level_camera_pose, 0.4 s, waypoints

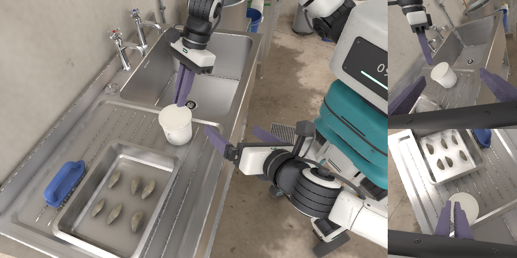R -84 499 496, -33 91 -26, -61 0 79, 8. L 59 484 365, -39 42 82, 90 38 22, 128. Camera 982, -7 79 61, 100 8 0
R479625374467591474439500579008 L515621341461542582590538522128

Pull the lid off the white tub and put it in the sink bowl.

R479626376466591475441500581040
